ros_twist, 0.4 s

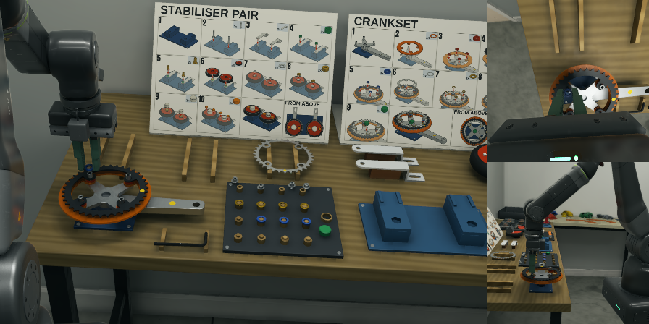R 484 -67 87, 0 0 -100, -11 -99 0, 17. Base. Camera -441 -231 737, 81 -11 -57, -10 -99 5

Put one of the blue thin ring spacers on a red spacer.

twist: {linear: {x: -0.001, y: 0.000, z: -0.033}, angular: {x: 0.00, y: 0.00, z: 0.00}}
gripper: {position: 0.012}
cmd_vel: {linear: {x: 0.000, y: 0.000}, angular: {z: 0.000}}
